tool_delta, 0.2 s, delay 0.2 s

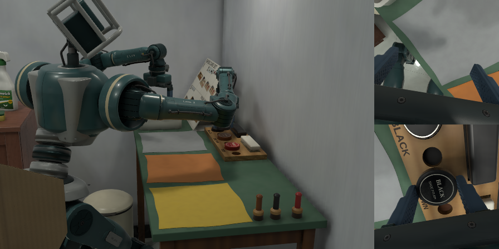R 154 513 1688, 0 100 0, 98 0 17, 58. L -116 429 1710, 0 100 0, 82 0 -57, 110. Base. Camera 584, 0 29 96, 100 -1 0

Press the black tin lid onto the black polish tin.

R578501509499501500490 B500500500
